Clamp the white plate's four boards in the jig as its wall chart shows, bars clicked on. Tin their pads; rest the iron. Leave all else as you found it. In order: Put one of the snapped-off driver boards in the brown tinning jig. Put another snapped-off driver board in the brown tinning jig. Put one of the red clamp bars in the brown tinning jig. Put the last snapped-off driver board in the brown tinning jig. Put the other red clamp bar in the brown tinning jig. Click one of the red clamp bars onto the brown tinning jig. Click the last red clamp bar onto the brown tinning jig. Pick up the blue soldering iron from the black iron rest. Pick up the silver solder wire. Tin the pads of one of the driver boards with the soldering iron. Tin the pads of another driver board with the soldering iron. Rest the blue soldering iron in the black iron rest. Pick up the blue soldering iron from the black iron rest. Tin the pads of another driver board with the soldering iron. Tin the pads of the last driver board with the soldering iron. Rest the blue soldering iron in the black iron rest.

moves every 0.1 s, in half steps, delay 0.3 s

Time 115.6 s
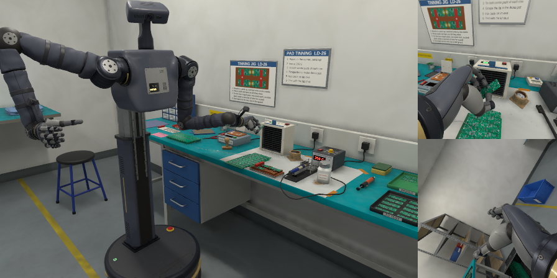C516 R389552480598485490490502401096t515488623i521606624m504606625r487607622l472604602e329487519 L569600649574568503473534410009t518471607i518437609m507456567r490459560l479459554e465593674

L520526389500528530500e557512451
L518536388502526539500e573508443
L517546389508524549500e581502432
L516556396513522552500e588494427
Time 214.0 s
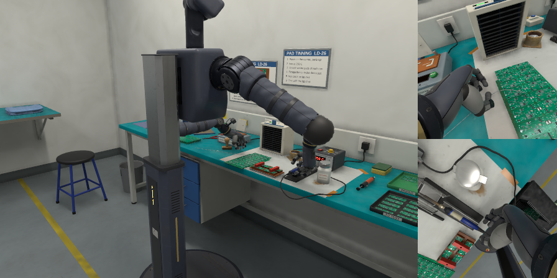C516 R598622567449564558544577454029t515524624i524569625m506569625r490540566l479539560e584556476 L547634669529591469427500431006t517468606i518438608m507457574r490460567l479461559e444593631

hold
hold
hold
hold
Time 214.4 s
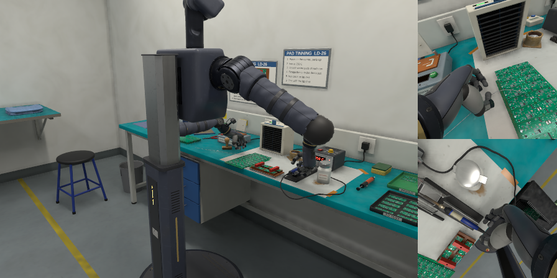C516 R598622567449564558544577454029t515524624i524569625m506569625r490540566l479539560e584556476 L547634669529591469427500431006t517468606i518438608m507457574r490460567l479461559e444593631

hold
hold
hold
hold
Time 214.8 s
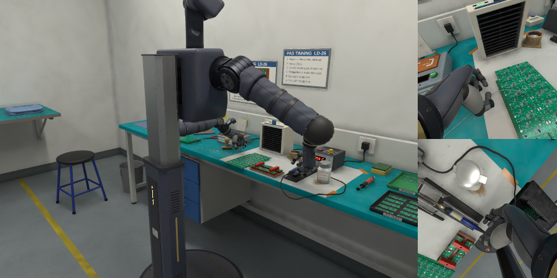C516 R598622567449564558544577454029t515524624i524569625m506569625r490540566l479539560e584556476 L547634669529591469427500431006t517468606i518438608m507457574r490460567l479461559e444593631

hold
hold
hold
hold
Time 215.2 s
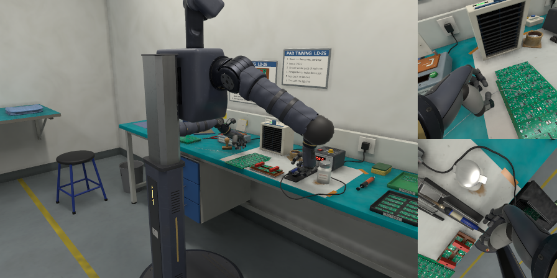C516 R598622567449564558544577454029t515524624i524569625m506569625r490540566l479539560e584556476 L547634669529591469427500431006t517468606i518438608m507457574r490460567l479461559e444593631

hold
hold
hold
hold
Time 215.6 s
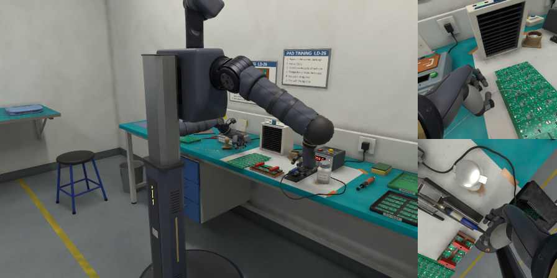C516 R598622567449564558544577454029t515524624i524569625m506569625r490540566l479539560e584556476 L547634669529591469427500431006t517468606i518438608m507457574r490460567l479461559e444593631

hold
hold
hold
hold
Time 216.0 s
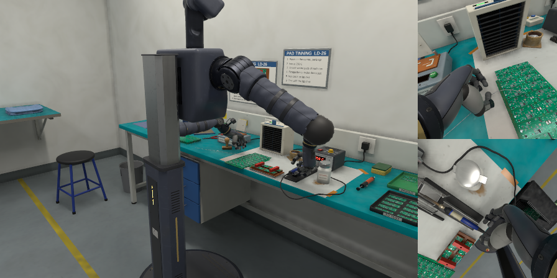C516 R598622567449564558544577454029t515524624i524569625m506569625r490540566l479539560e584556476 L547634669529591469427500431006t517468606i518438608m507457574r490460567l479461559e444593631

hold
hold
hold
hold
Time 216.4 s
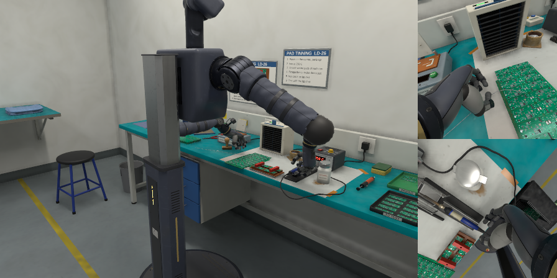C516 R598622567449564558544577454029t515524624i524569625m506569625r490540566l479539560e584556476 L547634669529591469427500431006t517468606i518438608m507457574r490460567l479461559e444593631

hold
hold
hold
hold
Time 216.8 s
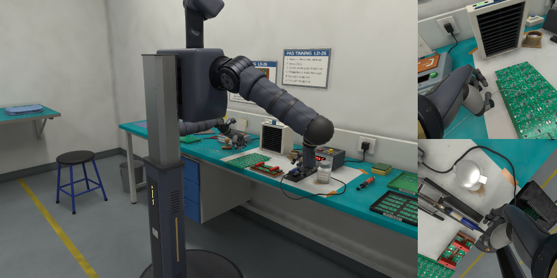C516 R598622567449564558544577454029t515524624i524569625m506569625r490540566l479539560e584556476 L547634669529591469427500431006t517468606i518438608m507457574r490460567l479461559e444593631

hold
hold
hold
hold
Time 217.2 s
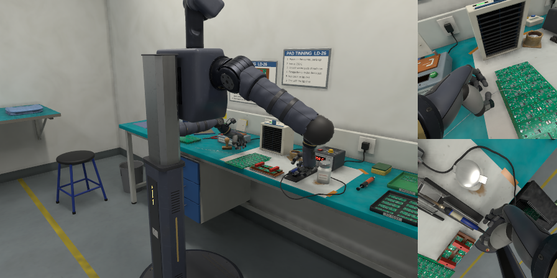C516 R598622567449564558544577454029t515524624i524569625m506569625r490540566l479539560e584556476 L547634669529591469427500431006t517468606i518438608m507457574r490460567l479461559e444593631

hold
hold
hold
R494514503 L506510492
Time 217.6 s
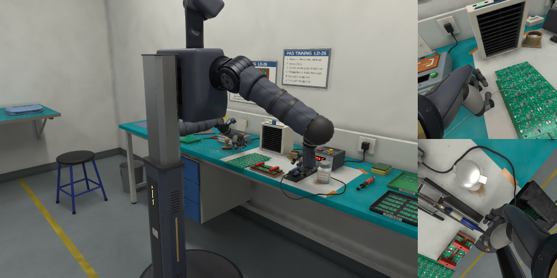C516 R598622567449564558544577454029t515524624i524569625m506569625r490540566l479539560e584556476 L547634669529591469427500431006t517468606i518438608m507457574r490460567l479461559e444593631

R490528506499500502500 L513520484500496500500
R489530508 L517524480
R491526509500502500500 L516524482501496503500
R490522511 L511522488502496501500
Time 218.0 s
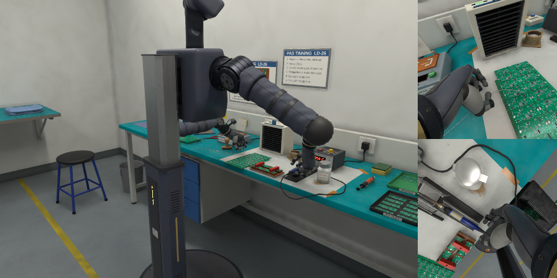C516 R597624568449564557544577454029t515524624i524569625m506569625r490540566l479539560e583556477 L548636668529591469427500431006t517468606i518438608m507457574r490460567l479461559e444594630

R489518512 L505518494500498500500
R490516511 L501518498
R491514509 L502516501
R495508506 L500510500
